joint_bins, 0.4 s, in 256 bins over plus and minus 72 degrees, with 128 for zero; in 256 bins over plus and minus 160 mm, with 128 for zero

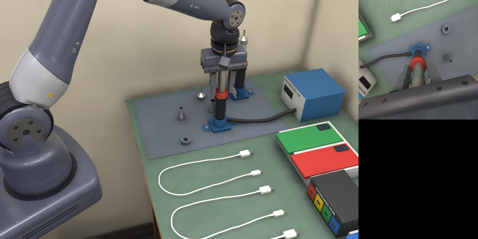R joints 9 44 76 0 60 -71, 561 -80 135, 0 0 -100, -88 47 0, 37. Torso joints 539. Base. Camera -59 -662 760, 47 59 -66, 77 -64 -2

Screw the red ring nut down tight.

128 128 128 128 128 219 0 128 128 128 128
